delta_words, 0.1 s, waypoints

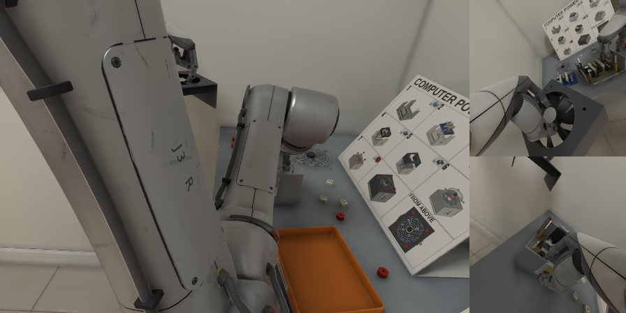R 105 373 536, 0 100 0, -6 0 100, 14, tips 16 35 134, 25 66 135, 7 66 135, -11 44 71. L -134 230 798, 0 100 0, -96 -1 -28, 22, tips 14 -24 134, 19 -76 135, 7 -49 67, -11 -47 60. Base. Camera 438, 3 50 86, 100 -7 0

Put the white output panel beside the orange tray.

R right 1 close 13t502519493i499490497m499489495r500500498 L right 0 tipaway 0 close 15t497471491i502528491m500501500r500500500 B501500500
